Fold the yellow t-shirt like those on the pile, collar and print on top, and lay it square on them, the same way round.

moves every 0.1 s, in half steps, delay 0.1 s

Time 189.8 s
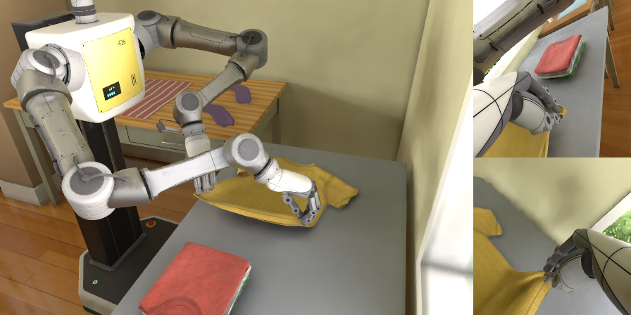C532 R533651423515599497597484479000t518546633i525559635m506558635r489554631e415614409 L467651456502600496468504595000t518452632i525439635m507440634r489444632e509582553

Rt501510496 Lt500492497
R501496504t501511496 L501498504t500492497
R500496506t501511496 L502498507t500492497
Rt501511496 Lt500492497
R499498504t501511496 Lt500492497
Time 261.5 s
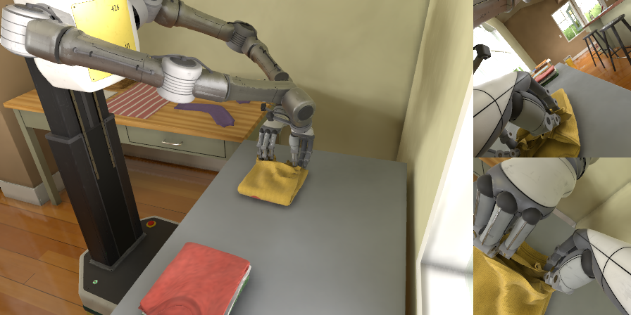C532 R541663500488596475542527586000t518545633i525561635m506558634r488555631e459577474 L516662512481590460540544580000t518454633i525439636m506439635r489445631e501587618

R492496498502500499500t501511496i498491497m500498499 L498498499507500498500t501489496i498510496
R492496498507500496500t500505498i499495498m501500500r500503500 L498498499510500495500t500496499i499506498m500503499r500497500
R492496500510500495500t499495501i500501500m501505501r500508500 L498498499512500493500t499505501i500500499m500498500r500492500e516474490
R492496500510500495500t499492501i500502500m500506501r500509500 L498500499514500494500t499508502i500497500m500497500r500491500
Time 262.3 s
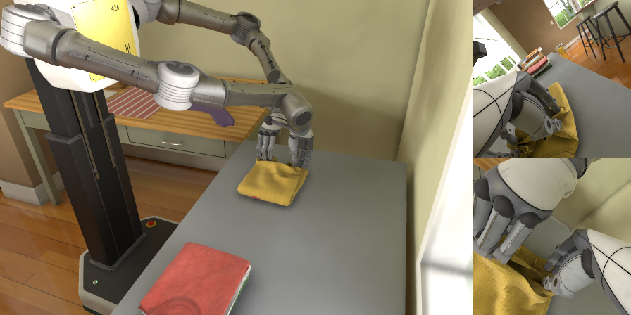C532 R542663501492599485543517589013t516536634i525565636m507565635r488565631e457578467 L517662513487596474542529586012t516464634i525435635m506435635r489435631e505579616

R497498503507500496500 L499498504512500493500m500498500r500498500
R496498505507500496500t499497500i500503500m500503500r500503500 L499498504512500493500t500503500i500497500m500497500r500497500e513474485
R498498508507500496500 L500500506510500495500
R498498508507500496500t500497500i500503500m500503500r500503500 L502500509510500495500t500503500i500497500m500497500r500497500
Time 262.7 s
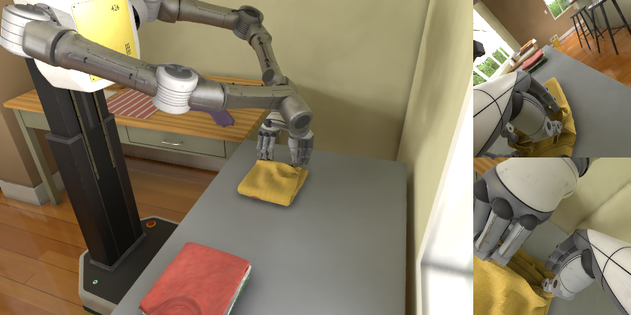C532 R542664503495599490544511589018t516533634i525568635m507568636r489569631e456580465 L518663515491598482543520588018t516467634i525432636m506432635r489432631e507573614

R498498512507500496500t500497500i500503500r500503500 L503500511510500495500
R502496515507500496500m500502500 L504498514510500495500t500502500i500498500m500498500r500498500
R503498518507500496500t500498500i500502500m500502500 L506500516510500495500t500502500i500498500m500498500r500498500
R502498520507500496500 L505500518509500497500
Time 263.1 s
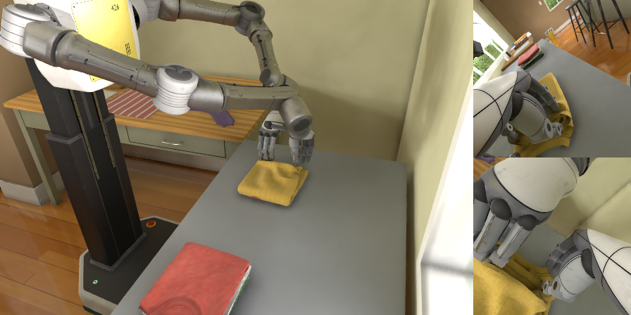C532 R544664506498600496544505590024t515530634i525571635m507571635r489572631e456581467 L519663517495599489544512589023t515469634i525430636m506429636r489429631e509569613

R501496517506500495500t500498500i500501500m500502500r500501500 L506500516507500496500t500502500i500498500m500498500r500498500
R500496515505500497500t500499500i500501500 L502500513507500496500e507486492
R497492510t500499500i500501500r500502500 L502496509507500496500t500502500
R496486507t500499500i500501500m500501500e503488511 L500488506507500498500i500499500m500499500r500499500
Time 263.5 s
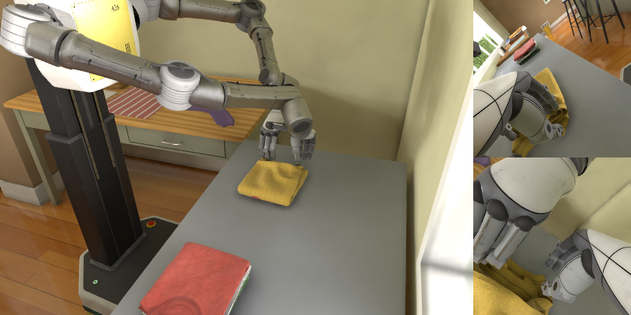C532 R546664509500600500544500590027t515529634i525572635m507573636r489573631e457581473 L521664521497600494544506590027t515471634i525427636m506427636r489427631e510566613

R495474503t500498500i500501500m500501500e505482485 L499478504507500498500i500499500m500499500r500499500
R493464502i500501500e505482470 L499468502505500497500t500501500i500499500
R491458502i500502500m500501500r500501500e502482465 L499462502505500497500t500502500i500498500m500498500r500499500
R494454500t500499500e502478471 L498460501505500497500i500499500m500499500r500499500
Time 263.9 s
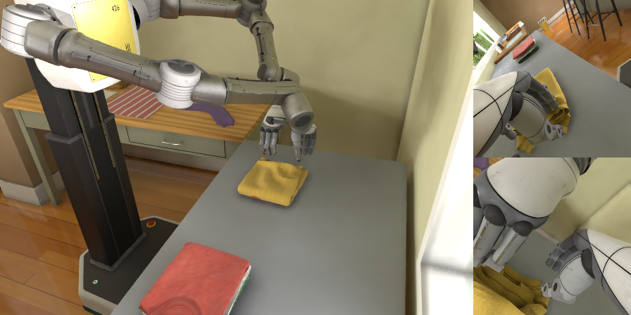C532 R546660510500600500544500590030t515527634i525574635m507574636r489574631e458578470 L521659522499600498544502590030t515472634i525426636m506426636r489426631e511561613

R492456500t500498500i500502500m500502500r500502500 L496460499t500502500i500498500m500498500r500498500
R491460495 L494462494
R491462489t500498500i500502500m500502500r500502500 L491464489t500502500i500498500m500498500r500498500
R489460480i500501500 L489462480
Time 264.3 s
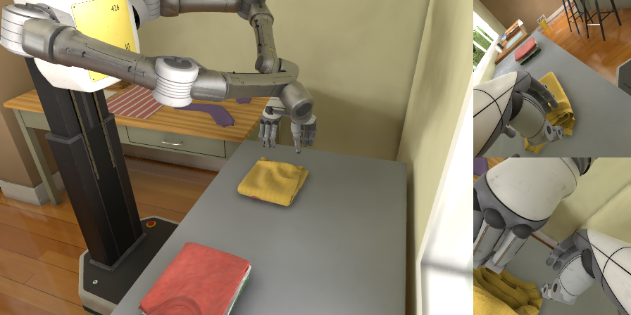C532 R546651510500600499544500590034t514526634i525576635m507576636r489576631e458574462 L521652522500600500544500590034t514474634i525424636m506424636r489424631e511555614

R488462471t500498500i500502500m500502500r500502500 L487462475t500502500i500498500m500498500r500498500
R487464467 L482464469
R488470471 L485470473
R489478480 L489480482
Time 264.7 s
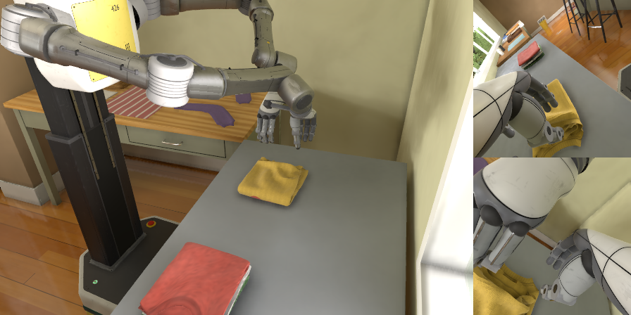C532 R544644505500600500544500590037t514524634i525578635m507578636r488578631e457570453 L519644517500600500544500590037t514476634i525422636m506422636r489422631e512551612

R492488491 L492488491
hold
R496496499
hold
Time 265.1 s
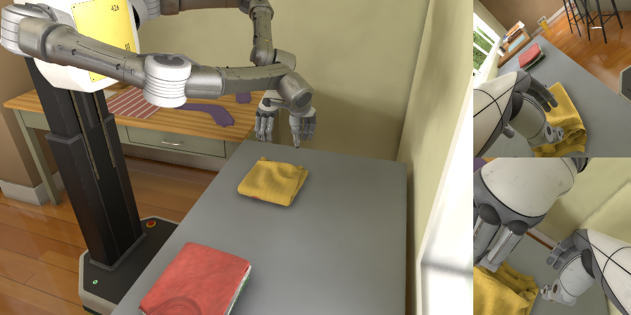C532 R543643503500600500544500590038t514524634i525578635m507578636r488578631e456568449 L518642515500600500544500590038t514476634i525422636m506422636r489422631e513550611

L497498497
hold
hold
R494496498 L497498497
hold
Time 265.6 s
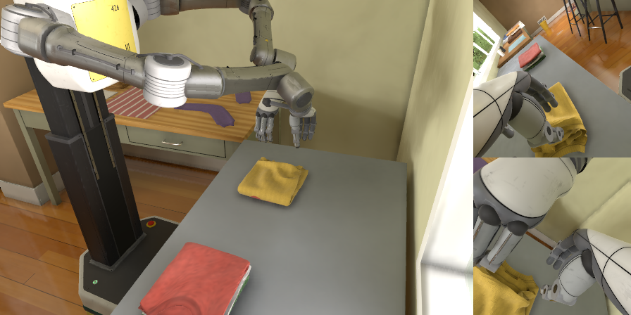C532 R543643503500600500544500590038t514524634i525578635m507578636r488578631e456568449 L518642515500600500544500590038t514476634i525422636m506422636r489422631e513550611

hold
hold
R494498498 L497498497
R494498494t500499500r500501500 L494498492t500501500r500499500
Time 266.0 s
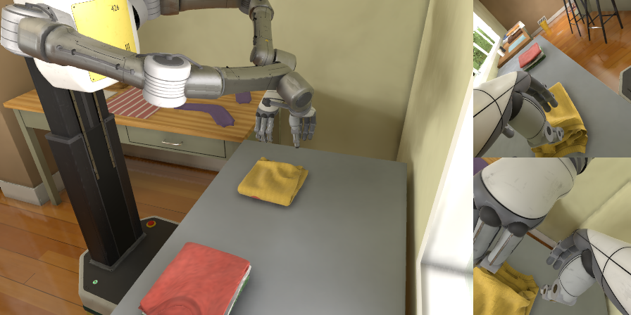C532 R543642502500600500544500590038t514524634i525578635m507578636r488578631e456568449 L518642515500600500544500590038t514476634i525422636m506422636r489422631e513550611

R488498484502500499500 L490498484e506496479
R483498474i500501500m500501500e490502476 L485498474502500499500i500499500m500499500e507496469
R479500460505500497500e482500463 L478500462505500497500
R476500455505500497500e479502460 L474500455505500497500
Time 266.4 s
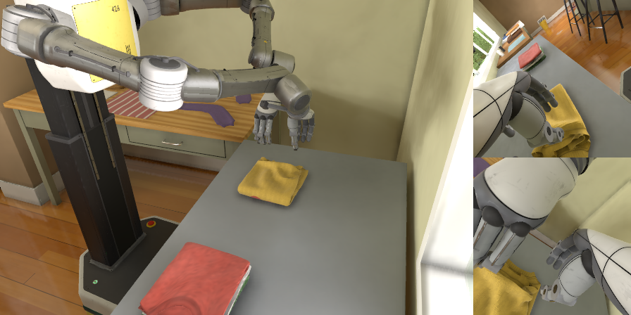C532 R541642499501600501544499590039t514523634i525578635m507578636r488579631e454569444 L516642511500600501544499590039t514477634i525422636m506422636r489421631e513549607

R473504452505500497500e475514457 L472504454505500497500
R473502452505500497500 L473504452505500497500
R473504450507500498500 L473506452506500495500
R475506453 L475506453506500495500
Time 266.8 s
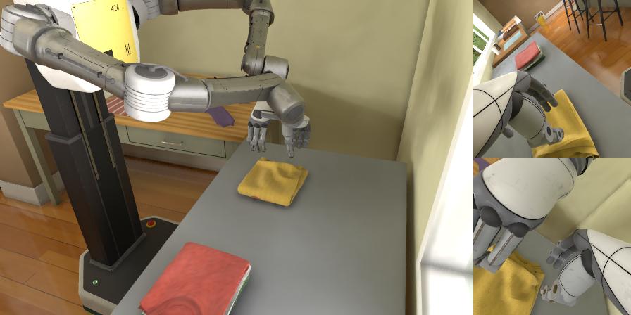C532 R536644489503600505544495590039t514523634i525579635m507579636r488579631e449569434 L511644501502600505544495590039t514477634i525421636m506421636r489421631e515549598

R475508453505500497500 L475508453505500497500
R476510455505500497500 L476510455505500497500
R477512453507500498500 L476512455505500497500
R476516455507500498500e475518478 L476516455506500495500e500510439
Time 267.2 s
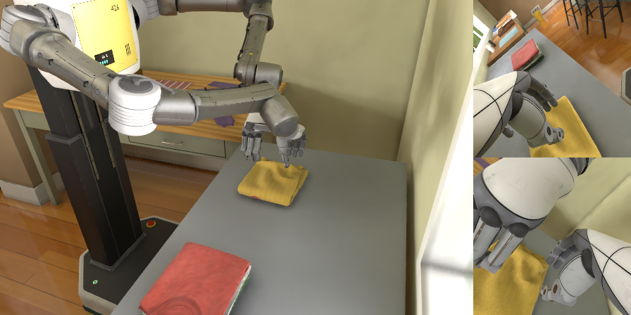C532 R532646480505600509543490590040t514523634i525579635m507579636r488579631e442573426 L506646492504599509544490589039t514477634i525421636m506421636r489421631e516550587

R476522455507500498500e477518480 L476520455506500495500
R478524456505500497500 L475522457506500495500
R477526458505500497500 L477526460505500497500
R480526463507500498500 L480528463505500497500
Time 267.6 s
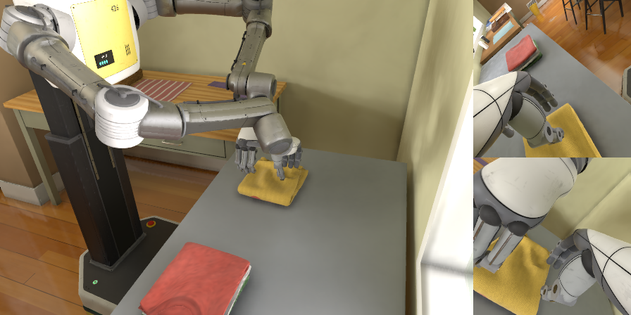C532 R528650472506599513543486589040t514523634i525579635m507579636r488579631e436576420 L502650484506599513543485589039t514477634i525421636m506421636r489421631e515553575

R482524469507500498500 L482526469505500497500
R486520477 L487520475503500497500
R490512484 L490512484
R494506494500500500500 L494506494
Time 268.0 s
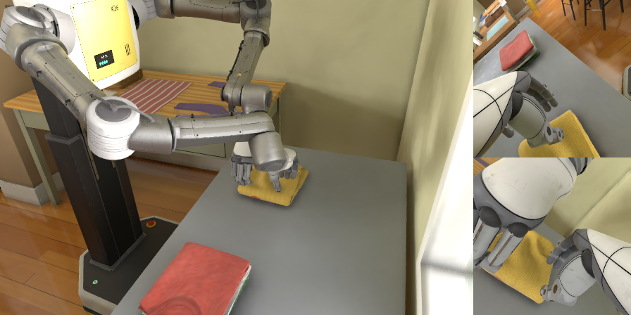C532 R525656465508598517543481588040t514523634i525579635m507579636r488579631e431581418 L499656477508598517543481588039t514477634i525421636m506421636r489421631e513557566

L496500501500500500500
hold
hold
L499498502
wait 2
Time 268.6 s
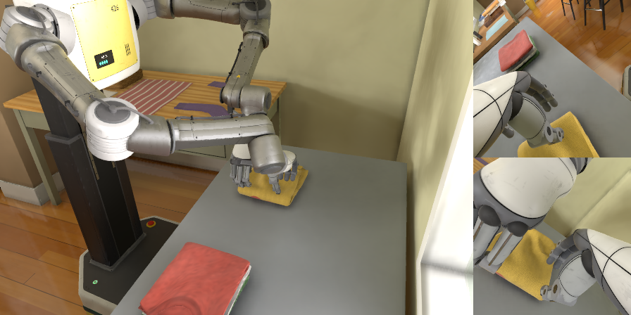C532 R524656464508598517543481588040t514523634i525579635m507579636r488579631e431582418 L498656476508598517543481588039t514477634i525421636m506421636r489421631e513558565

L499498504
R499498504 L500498506
hold
hold
hold
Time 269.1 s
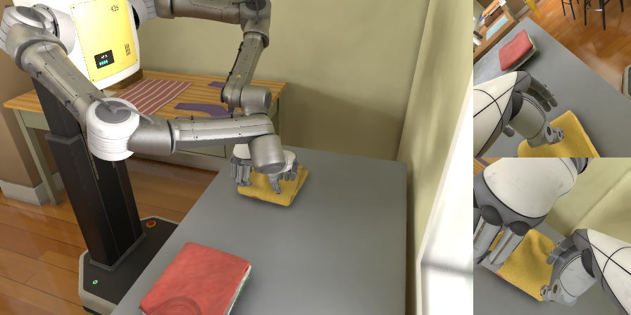C532 R524656464508598517543481588040t514523634i525579635m507579636r488579631e431582418 L499656477508598517543481588039t514477634i525421636m506421636r489421631e513558566

R498500501 L496502501
R498506499 L496508501498500499500
R496516499 L496516499498500501500
R495524496 L497524497496500501500
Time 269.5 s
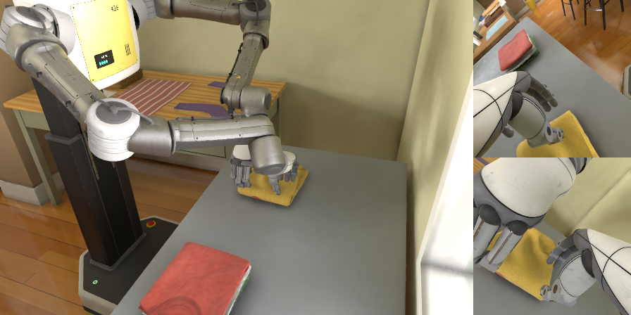C532 R524657464508598517543481588040t514523634i525579635m507579636r488579631e431583419 L499657477508598517543481588039t514477634i525421636m506421636r489421631e513559566

R495528496 L497528497496500501500
R496530499 L496530499498500501500
R496530501 L498530501
R498530501 L496530501e493518489
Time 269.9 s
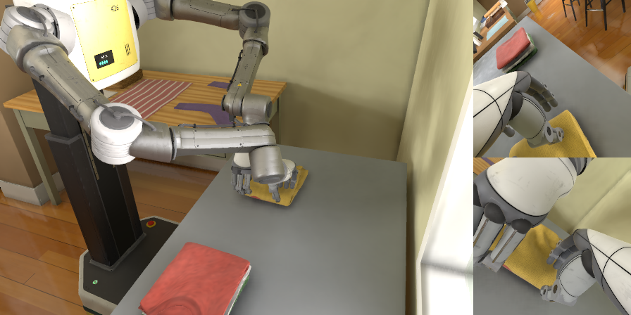C532 R524664463508598517543481588040t514523634i525579635m507579636r488579631e431586421 L498664476507599515543484589039t514477634i525421636m506421636r489421631e512563565

R498528501 L498528501
R498526501 L498526501
R498520501 L498520501
R497512503 L498512501
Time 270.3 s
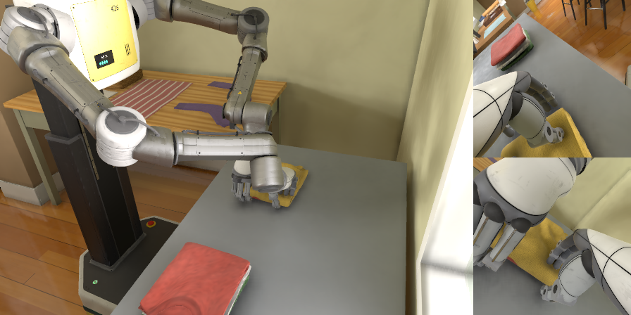C532 R524669463508598517543481588040t514523634i525579635m507579636r488579631e432590424 L498669476507599515543484589039t514477634i525421636m506421636r489421631e510567564

Lt500501500
R498502501
Rt500499501
R498502501t500498501 L499500502
Rt500500501i500498500m500499500r500499500 Lt500498500i500502500m500502500r500502500
R498504501502500499500t500503500m500498500r500496500 L499500504501500498500t500496499m500502499r500505500
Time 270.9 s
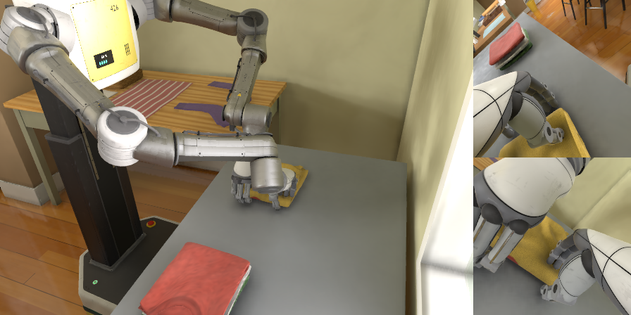C532 R524670463508598517543481588039t514524634i525579635m507579636r488579631e432591426 L498671476507599514543484589040t514478634i525421636m506421636r489421631e510569563

R499504504505500497500t500507498i499495499m500497499r500493500 L501500504502500499500t501491499i499505499m500503499r500506500
R498504506505500497500t501513497i499492499m500495499 L501500504505500497500t501486498i499508499m500504499r500505500
R500504506505500497500t501512498i499493499r500496500 L499500504505500497500t501488498i499507499r500503500
R500502506505500497500t500511498i500494499m500496499r500498500 L498500506505500497500t501488497i500507498m500505499r500503500
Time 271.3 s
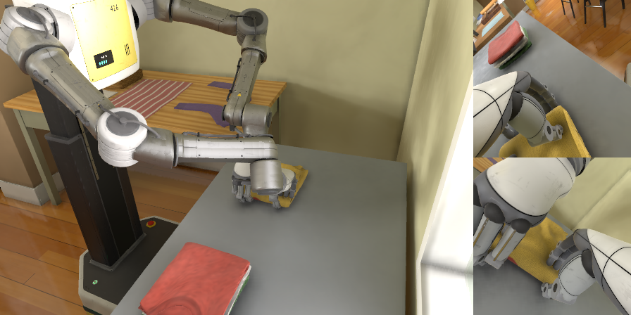C532 R524671464509598519543479588032t515528633i525576635m507577635r488574631e432592426 L498671476508598516543483588032t515473633i525425635m506424635r489426631e510568563

R498500506505500497500t500510498i500493499m500495499r500497500 L498500506505500497500t500489497i500507498m500505499r500504500
R496500505505500497500t500509497m499495499r500497500 Lt500491498r500504500
R499500504505502497500t499506499i499494499m499495500r500497500 L499500504504500499500t500493499m500504500
R499502504505502497500t499505499i499494499m500496500r500497500 L498500506505500497500t499494499i500504500m500503500r500503500
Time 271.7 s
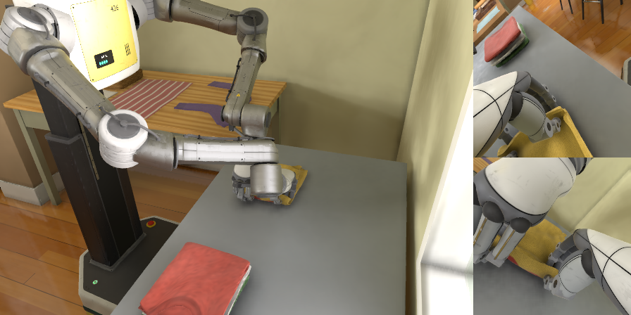C532 R525671465511597522542476587013t517540631i524569634m507572634r489570631e432593427 L499671477510598519543479588013t517460631i524433633m506429634r489430631e510568562

R499500504505500497500t499505499m500496500r500497500e511500514 L498500506505500497500t499494498m500503500r500503500
R499500504t499506498i500494498m500496499r500497500 L499500504505500497500t500494498i499505500m500503500r500504500
R499502504502500499500t500507498m500496499r500497500 L501500504505500497500t500493498i499505499m500503500
R499502504502500499500t500507498m500496499 Lt500493498i499506498m500503499r500503500
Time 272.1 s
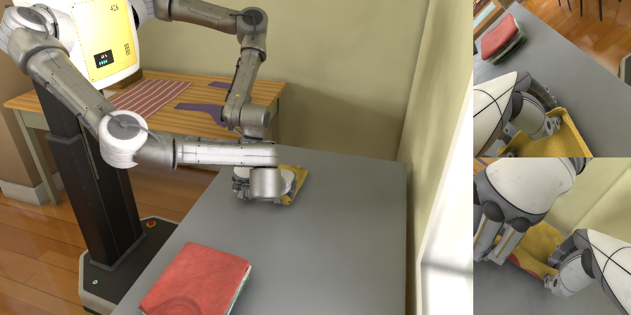C532 R525671466513596526542471586008t517542631i524565634m506568634r489566631e432593428 L499671478511597523543475587007t517458631i524435634m506433634r489434631e510567560

R499500504502500499500t500507498r500498500 L499500504502500499500t500493498m500503499
Rt500507498i499495499 L499500504t500492497i500506498m500503499r500502500
Rt500507498 Lt500492498r500502500
R498502501500500500500t500507498i499494499r500499500 Lt500492498
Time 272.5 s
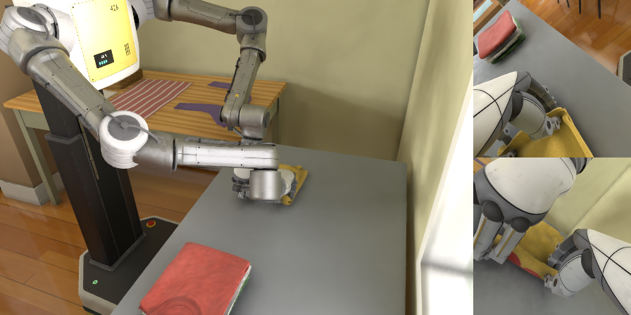C532 R525671466514595528542469585007t517542631i524565634m507567634r489564631e432594428 L499671478512596525542472586006t517458632i524436634m506435634r489436632e509566559

Rt500508497m500496499 Lt500492498
Rt500508497r500498500 Lt500491497i499507499m500503500r500502500
Rt500508497i500494498m500495499 Lt500491497
Rt500508497 Lt500491497m500504499
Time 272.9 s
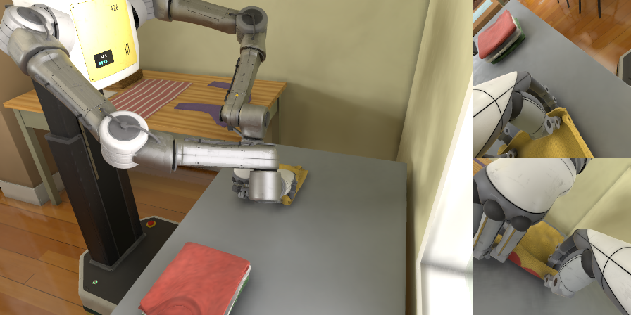C532 R525671466514595528542469585007t517543632i524565634m507567634r489564631e432594428 L499671478512596525542472586006t517458632i525436634m506435634r489437632e509566559

Rt500508497 Lt500490497i499508498m500504499r500503499
Rt500508497i499494498 Lt500489496
Rt500508497 Lt501489496i499508497m500504498r500503499
Rt500508497 Lt501488496i499508497m500505498
Rt500508497r500499500 Lt501488496
Rt500508497 Lt501488496
Rt500508497 Lt501488496
Rt500508497 Lt501488496
Rt500508497 Lt501488496r500502500
Rt500508497 Lt501488496
Rt500508497 Lt501488496
Rt500508497 Lt501488496
Rt500508497 Lt501488496r500502499
R497500503t500508497 Lt501488496
Rt500508497 Lt501488496
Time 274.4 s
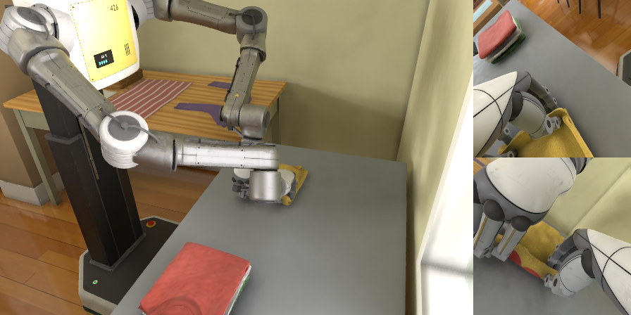C532 R525671466514595528542469585006t517543631i524564634m507566634r489563632e432594428 L499671478512596525542472586005t517458633i524437635m507437634r489439632e509566559

R499498504t500509497 L499498504t501488496
R499494504t500509497 L501494504t501488496
R498490506t500509497 L500488506t501488496
R498484506t500508497 L500484506t501488496
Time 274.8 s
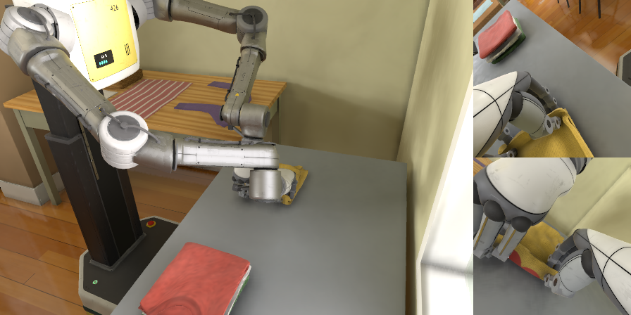C532 R525671466514595528542469585006t518543631i524564634m507565634r489562632e432594428 L500671478512596525542472586005t517458633i524437635m507437634r489440632e510566560

R500476506t500508497i499494498 L498476506t501488496
R500468506t500508497 L500470506t501488496
R500462506498500499500t500508497 L500464506498500501500t501488496
R500458508498500501500t500508497 L500460506t501488496
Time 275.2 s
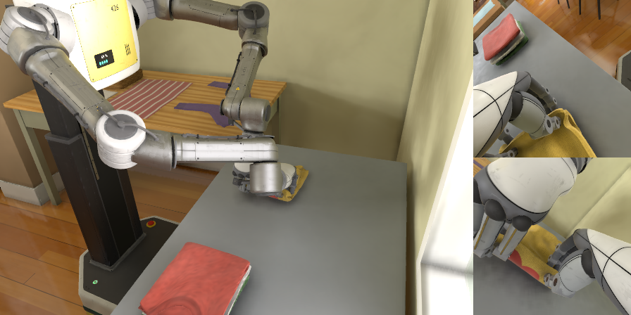C532 R526666467513595528542469586005t518543631i524564634m507565634r489562632e431592426 L500666480512596524542473586005t517458633i524437635m507437634r489440632e511563562

R498452506498500501500t500508497i500494498r500499500 L498454506498500501500t501488496e507468511
R499448504498500501500t500508497 L499448504498500501500t501488496
R499442502495500503500t500508497 L498444501495500503500t501488496
R498442501493500504500t500508497e510456480 L498444501494500505500t501488496r500502500
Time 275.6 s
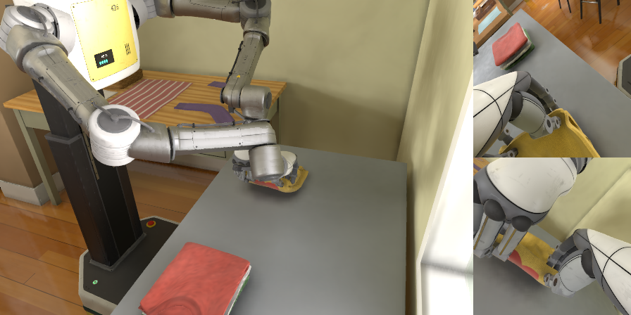C532 R526656468513596525542472586005t518543631i525563634m507565634r489562632e430587421 L500656480511597522543475587004t517458633i524437635m507437634r489440632e513556565

R496440499493500504500t500508497e510450480 L498442501493500504500t501488496
R496438499493500504500t500508497 L498440499493500504500t501488495i499509497
R498440501491500503500t500508497 L496442499493500504500t501488495
R496442499491500503500t500508497 L496442499493500504500t501488496
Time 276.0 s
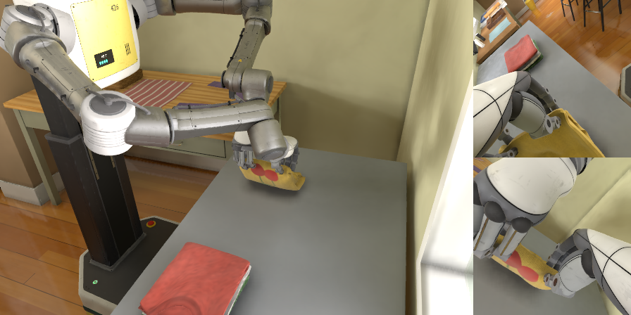C532 R526644467510598520543478588005t518543631i525563634m507565634r489562632e431577416 L500644480508598517543481588004t517458633i524437635m507437634r489440632e514550570

R496440499491500503500t500509497 L496442499493500502500t501488496
R495442494492500506500t500509497 L494442494493500502500t501488496e503470511
R494440492493500504500t500509497e511480499 L492444491494500505500t501488496e501470504
R491442487493500504500t500509497i499494498m500496499e507456492 L491442487494500505500t501488496
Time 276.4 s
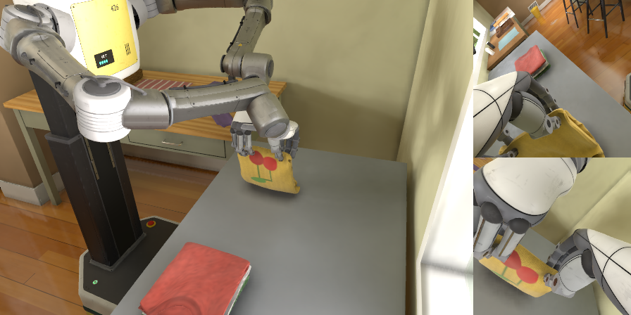C532 R525633466506599513544485589004t518543632i525563634m507565634r489562632e431568412 L499632478506599512544487589004t517458633i524437635m507437634r489440632e515544574

R488442484493500504500t500509497e507446490 L491444483493500504500t501488496
R489442482493500504500t500509497r500499500e505448491 L487444481493500504500t501488496
R487442479493498504500t500509497i499493498 L487444479493500502500t501488496
R486446477493500504500t500510497 L486446477495500503500t501488496r500502499
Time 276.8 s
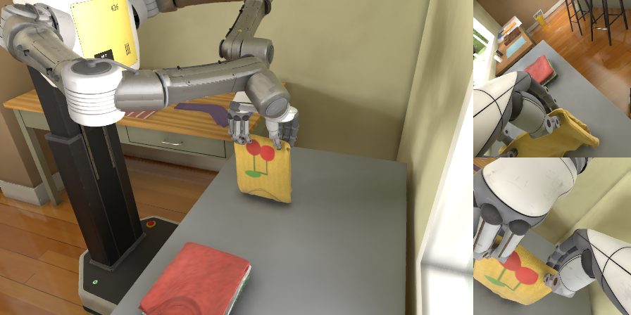C532 R523621462504600508544491589004t517543632i524563634m507564634r489561632e431558409 L498621474503600507544492589004t517458633i524437635m507437635r489440632e515538574

R485448474493500502500t500510497 L485450474495500503500t501488496
R485452473495500503500t500510497m499496499r500499499 L485452474495498503500t501488496
R485454473495500503500t500510496i499493498 L483456472t501488496
R483458472t500511496r500498500 L483458472496500501500t501488496
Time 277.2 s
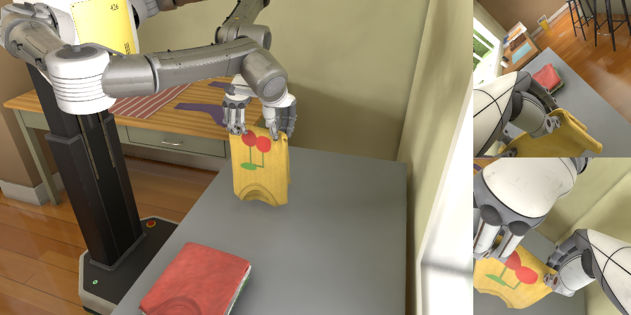C532 R521612457502600504544495590004t517543633i524563634m507564635r489561632e428551406 L495612470502600504544496590004t517458633i524437635m507437635r488441632e515534573

R482460469498500501500t500511496i499492498m500495499 L483462468t501488496m499505499e494484473
R481462465498500501500t500511496e488476490 L481464467498500501500t501488496e495490482
R480464463498500501500t501511496m500495498 L480464463498500501500t501487495e493490469
R480466463498500501500t501512496i499492497r500499499 L480466463498500501500t501487495i499510497m500505498e491488466
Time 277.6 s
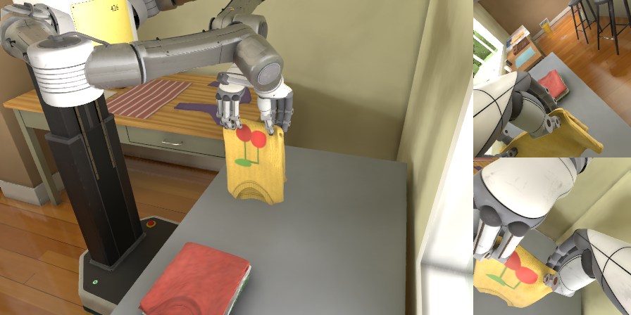C532 R517603449501600502544498590004t517542633i524562635m506563635r489559632e424546403 L491603462501600502544498590004t517458633i524437635m506437635r488441632e513530568

R479470465t501512496m500495498 L478472462498500501500t501487495
R481474465498500501500t501513495 L479474465t501487496
R483480468t501513495r500499500 L482478469498500499500t501487495r500502499
R485482473t501513495 L485482473498500499500t501487495
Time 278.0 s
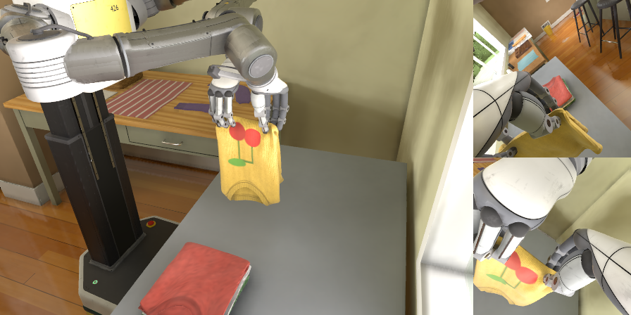C532 R513598441501600500544499590004t517542633i524562635m507563635r489559631e419542399 L487598454500600501544499590004t517458633i525437636m506437635r488441632e511528561

R488484478t501513495 L487486479t501486495i498510496
R491488483t501513495 L488488484t501486495r500502500
R493492489t501513495 L491492489t501486495
R494494494t501513495 L494494494t501486495
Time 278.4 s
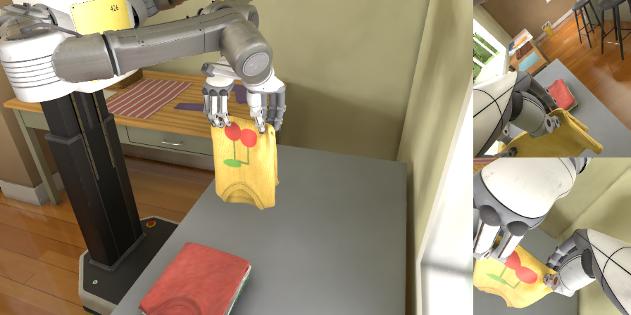C532 R511595436500600501544499590004t517542633i524562635m507563635r489558631e416541398 L485595449500600500544500590004t517458633i524437635m506437635r488441632e510527556

R495494496t501513495 L497496497t501486495
Rt501513495 Lt501486495
Rt501513495 Lt501486495
Rt501513495 Lt501486495
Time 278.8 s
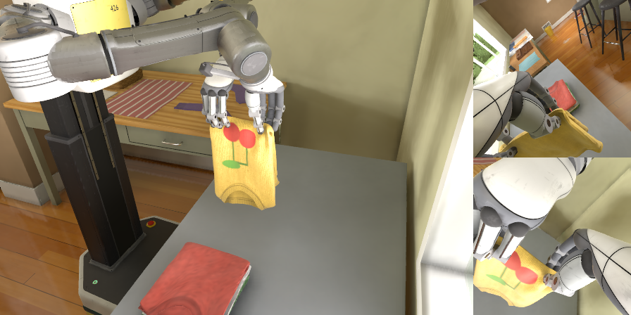C532 R510595435500600500544499590004t517542633i524562635m507563635r489558631e415541397 L484595448500600500544500590004t517458633i524437635m506437635r488441632e509527555

Rt501513495 Lt501486495
Rt501513495 Lt501486495
Rt501513495 Lt501486495
Rt501513495 Lt501486495
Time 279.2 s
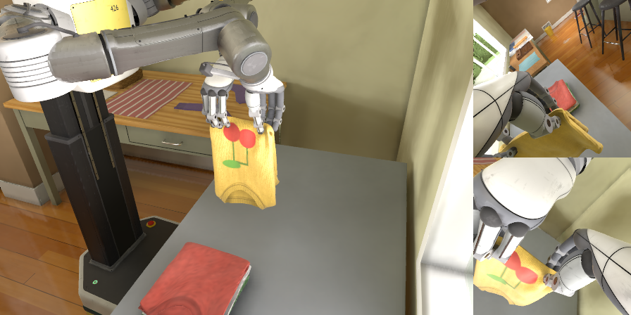C532 R510595435500600500544500590004t517542633i524562635m507563635r489558631e415540397 L485595448500600500544500590004t517458633i524437635m506437635r488441632e509527555

Rt501513495 Lt501486495
Rt501513495 Lt501486495
Rt501513495 Lt501486495
Rt501513495 Lt501486495
Rt501513495 Lt501486495
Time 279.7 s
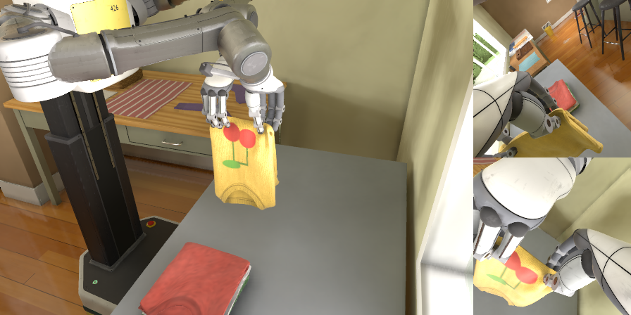C532 R510595435500600500544500590004t517542633i524562635m507563635r489558631e415540397 L484595448500600500544500590004t517458633i524437635m506437635r488441632e509527555

Rt501513495 Lt501486495
Rt501513495 Lt501486495
Rt501513495 Lt501486495 B500499500
Rt501513495 Lt501486495 B500493500
Rt501513495 Lt501486495 B500484500
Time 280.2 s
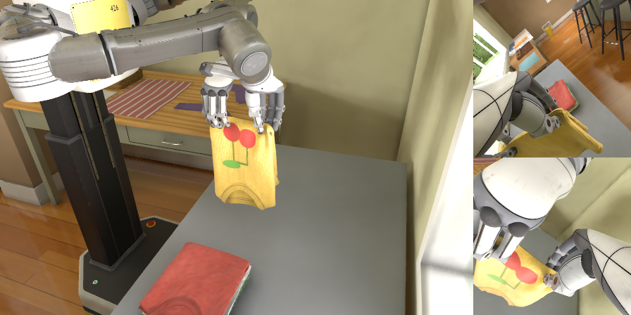C532 R510595435500600500544500590004t517542633i524562635m507563635r489558631e415541397 L484595448500600500544500590004t517458633i524437635m506437635r488441632e509527555

Rt501513495 Lt501486495 B500473500
Rt501513495 L494498494t501486495 B500463500
Rt501513495 Lt501486495 B500455500
Rt501513495 Lt501486495 B500448500
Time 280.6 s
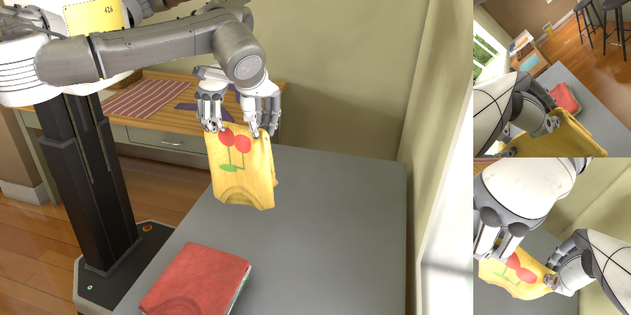C532 R506595427500600500544500590004t517542633i524562635m507563635r489558631e411540388 L481595440500600500544500590004t517458633i524437635m506437635r488441632e505527546

Rt501513495 Lt501486495 B500442499
R498498501t501513495 Lt501486495 B500438499
Rt501513495 Lt501486495 B500435500
Rt501513495 Lt501486495 B500433500
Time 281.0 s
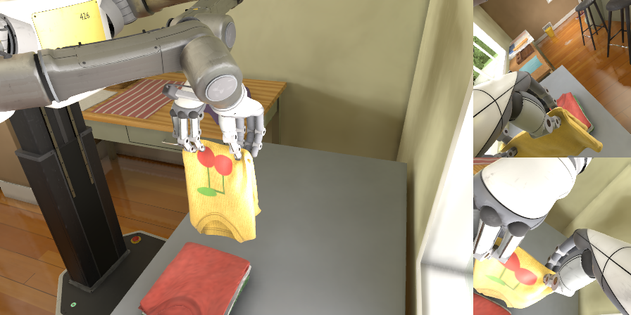C532 R495595405500600500544500590004t517542633i524562635m507563635r489558631e401540367 L470595418500600500544500590004t517458633i524437635m506437635r488441632e495527525

Rt501513495 Lt501486495 B500433499
Rt501513495 Lt501486495 B500435499
Rt501513495 Lt501486495 B500438500
Rt501513495 Lt501486495 B500443500
